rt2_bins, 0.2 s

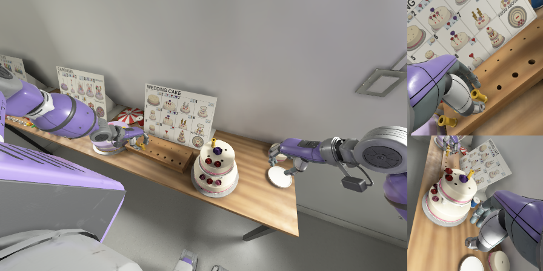R 386 -131 245, 0 1 -100, 50 86 1, 30, tips 15 24 125, 23 69 125, 6 70 125, -10 40 66. L 394 475 81, 0 0 -100, -98 20 0, 28, tips 15 -25 124, 24 -68 125, 6 -68 125, -10 -40 66. Base. Head 20 48. Camera 98 27 636, 63 23 -74, 34 -94 0

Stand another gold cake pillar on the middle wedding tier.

0 128 128 128 128 128 128 175 128 128 128 128 128 128 128 128 128 128 128 128 128 128 128 128 128 128 201 129 125 128 128 131 128 128 132 128 128 128 128 128 128 128 128 128
